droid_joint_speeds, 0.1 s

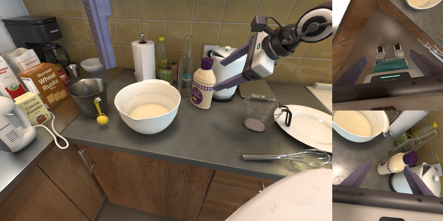R joints 32 128 -35 121 -66 31 -34, 445 -471 219, 71 3 -70, 49 -73 47, 98. L joints 155 6 -105 75 -26 103 -112, 305 -10 401, 0 0 -100, 0 -100 0, 128. Torso joints 383. Camera 142 -47 453, 65 -42 -63, -55 -84 0

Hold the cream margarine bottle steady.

[-0.51, -0.10, -0.44, -0.15, -0.08, -1.27, 1.30, 0.23, 0.00, 0.00, 0.00, 0.00, 0.00, 0.00, 0.00, 0.00, 0.000]
